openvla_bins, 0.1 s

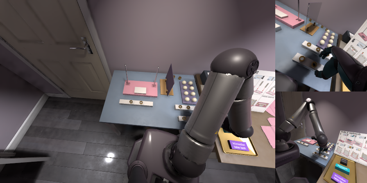R 411 175 683, -24 50 83, 6 -85 53, 52, tips 14 13 124, 24 80 126, 6 80 126, -10 40 66, -22 39 59. Base. Camera 745, 0 -53 -85

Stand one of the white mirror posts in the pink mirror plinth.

127 130 131 128 128 128 138 128 128 128 128 128 128 128 128 128 128 128 128 128 128 128 128 128 128
